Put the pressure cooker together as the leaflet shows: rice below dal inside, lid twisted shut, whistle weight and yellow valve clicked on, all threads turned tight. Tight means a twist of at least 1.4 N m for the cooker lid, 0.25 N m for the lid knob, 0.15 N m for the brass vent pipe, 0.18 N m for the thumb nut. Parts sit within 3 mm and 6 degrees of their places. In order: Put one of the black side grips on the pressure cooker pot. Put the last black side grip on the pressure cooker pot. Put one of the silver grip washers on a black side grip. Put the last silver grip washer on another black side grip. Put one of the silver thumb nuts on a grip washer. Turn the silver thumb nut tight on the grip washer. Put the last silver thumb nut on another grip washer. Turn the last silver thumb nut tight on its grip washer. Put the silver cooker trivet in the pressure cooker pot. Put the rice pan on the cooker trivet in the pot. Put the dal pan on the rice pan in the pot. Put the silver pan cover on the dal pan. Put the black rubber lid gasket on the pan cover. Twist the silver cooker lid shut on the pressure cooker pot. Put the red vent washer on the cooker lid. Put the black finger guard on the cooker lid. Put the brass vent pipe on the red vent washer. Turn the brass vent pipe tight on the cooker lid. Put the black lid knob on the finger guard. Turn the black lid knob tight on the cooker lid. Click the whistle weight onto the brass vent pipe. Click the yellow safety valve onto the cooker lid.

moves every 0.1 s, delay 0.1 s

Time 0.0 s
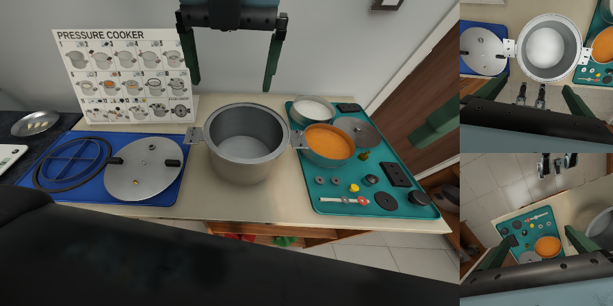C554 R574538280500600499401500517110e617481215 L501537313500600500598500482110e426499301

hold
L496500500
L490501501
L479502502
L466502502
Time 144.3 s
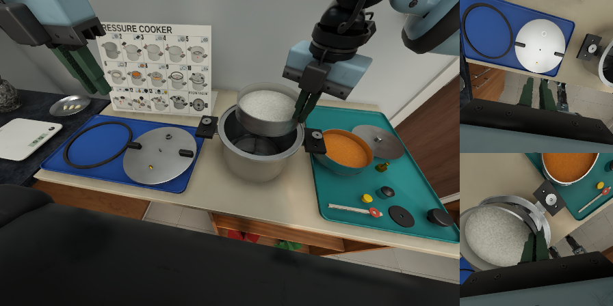C554 R539558316500600500577500436003e603513274 L441542316500600500598500482014e377518284

R489519494
R491527495
R495532497
R498532499 L500500500
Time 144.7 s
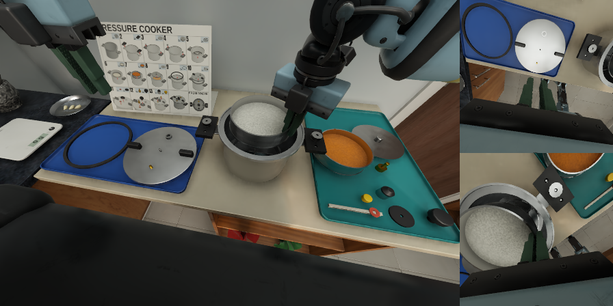C554 R535567314500600500577500436003e602516276 L441542316500600500598500482014e377518284

R500533499
R500532499
R501530498
R502528498
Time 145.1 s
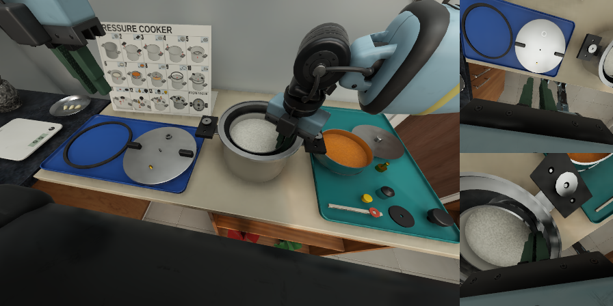C554 R535582313500600500576500436003e603523278 L441542316500600500598500482014e377518284

R502520499e501508501
R501512499e499504501
R499505500e500501500
hold
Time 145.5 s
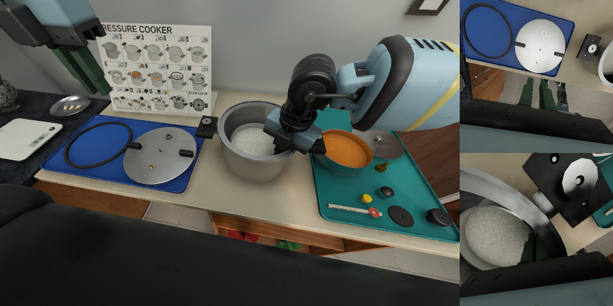C554 R535591313501600500576500436003e604527279 L441542316500600500598500482014e377518284

R500499500
hold
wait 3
R500500501
R500501502
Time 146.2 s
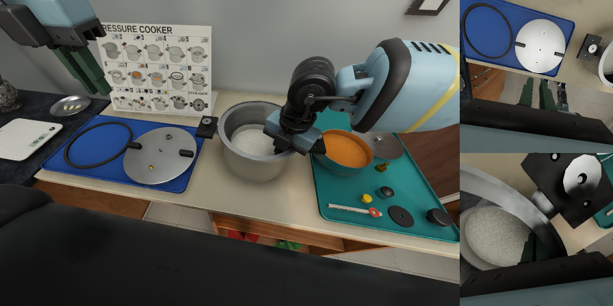C554 R535591313500600500576500436003e604527279 L441542316500600500598500482014e377518284

R500502501
R499502501
R499501500
R500501500500500500510
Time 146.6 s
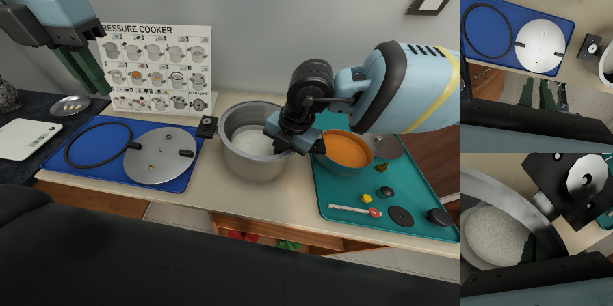C554 R535592313500600500576500436003e604528279 L441542316500600500598500482014e377518284

R500501500499500500506
hold
R499501500500500501500
hold
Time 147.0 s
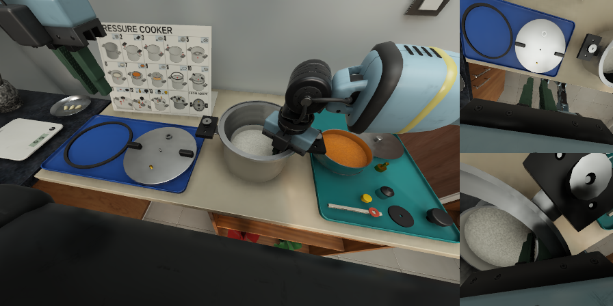C554 R535593314501600500576499435009e603528280 L441542316500600500598500482014e377518284

R500500500
hold
hold
R500493500
R500483500
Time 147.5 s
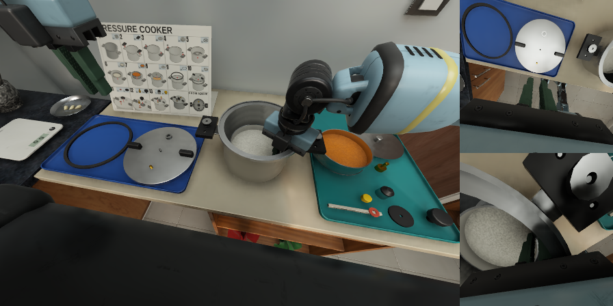C554 R535593314500600500576500436009e603528279 L441542316500600500598500482014e377518284

R500468501
R501456500
R503452500
R507456500500500499507
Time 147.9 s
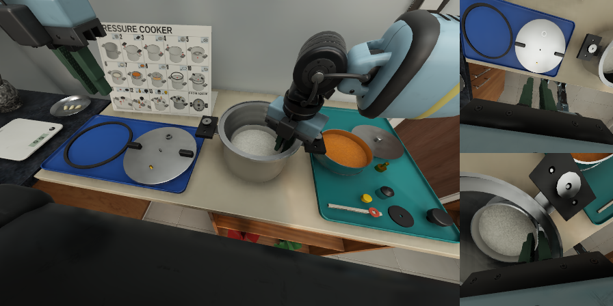C554 R535580314500600500576500436009e603523278 L441542316500600500598500482014e377518284

R519470499500501499500
R533484498500503500500
R549496498500504500500e533502475
R558503497500504500500e536505470
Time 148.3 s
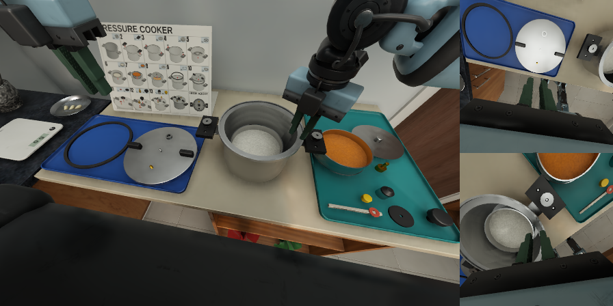C554 R543567313500600500575500434016e609518273 L441542316500600500598500482014e377518284

R561510497500505500500
R560516497500505500500
R558523497500504500500
R555529497499504499500
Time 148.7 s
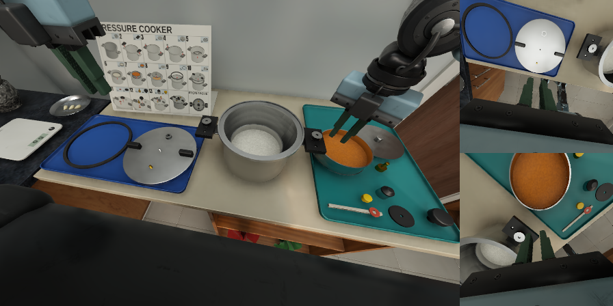C554 R568570312500600500571501429016e624522259 L441542316500600500598500482014e377518284

R553530498500504499500
R551529498500504499500e518515473
R542524497500503500500e513510478
R531518498500502500500
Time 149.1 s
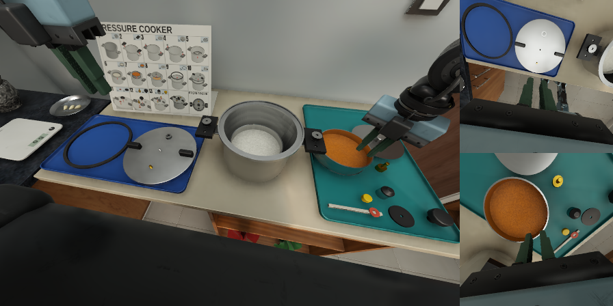C554 R591583311500600500566500425016e634530247 L441542316500600500598500482014e377518284

R520512499
R511506500500501499500
R505503500
R502501500
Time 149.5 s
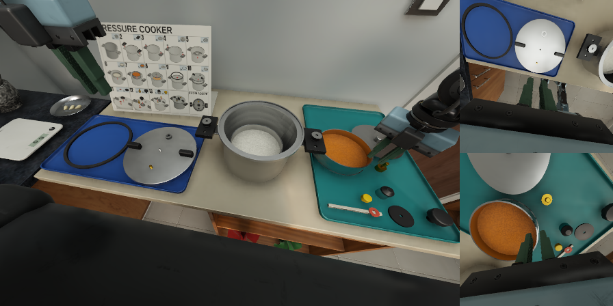C554 R601588310500600499565500424016e637533242 L441542316500600500598500482014e377518284

hold
hold
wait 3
R500505501
R500511501
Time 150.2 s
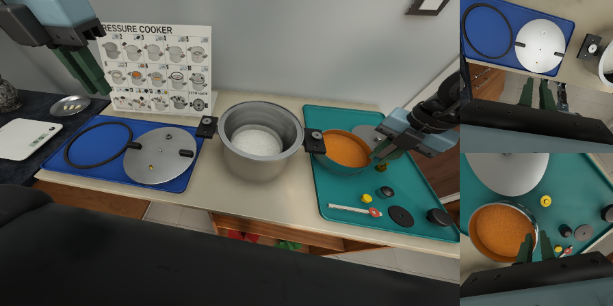C554 R602589310500600500564499423016e637533242 L441542316500600500598500482014e377518284

R500516500500500501500
R500518500
R500514500
R500508500
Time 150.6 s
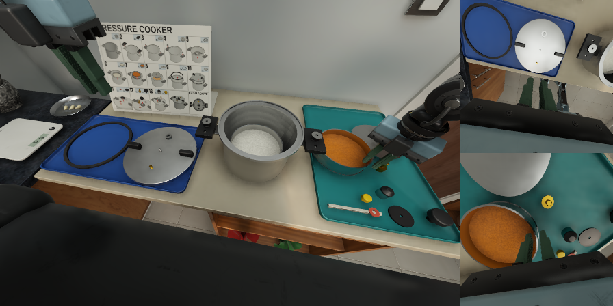C554 R602595310500600500564500423016e637535242 L441542316500600500598500482014e377518284

R500504500
hold
R500501500
hold
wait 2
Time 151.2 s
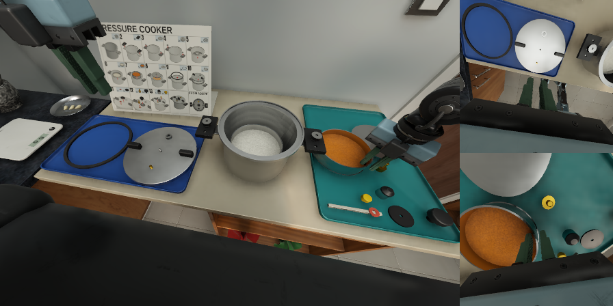C554 R602597310500600500564500423016e637536242 L441542316500600500598500482014e377518284

R500500500500500500484
hold
hold
hold
hold
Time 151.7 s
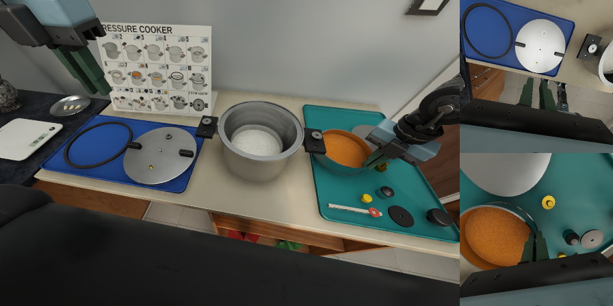C554 R602597310500600500564500424003e637536242 L441542316500600500598500482014e377518284

hold
R500494500
R500487500
R499473501
R499461500
R498453501e499482499
